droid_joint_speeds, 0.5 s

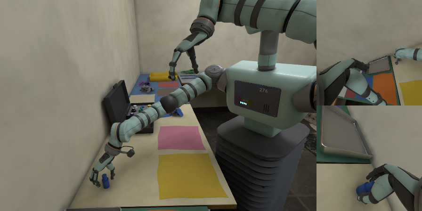R joints 74 27 -38 39 57 -63 40, 749 -212 38, 0 0 -100, 100 -1 0, 42, tips 13 12 105, 18 66 106, 3 67 105. L joints 134 37 -71 83 128 -119 115, 497 -38 448, 0 0 -100, -100 0 0, 81, tips 13 10 103, 18 -89 104, 3 -90 105. Torso joints 187. Base. Camera 836 326 548, -51 -77 -38, -82 56 -4

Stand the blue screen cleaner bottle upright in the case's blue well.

[0.00, 0.00, 0.00, 0.00, 0.00, 0.00, 0.00, 0.66, 0.000, 0.016, 0.000, 0.000, -0.015, 0.000, 0.000, -0.012, 0.000, 0.00, 0.00, 0.00, 0.00, 0.00, 0.00, 0.00, 0.00, 0.000, 0.000, 0.000, 0.000, 0.000, 0.000, 0.000, 0.000, 0.000, 0.000, 0.000, 0.000, 0.000]
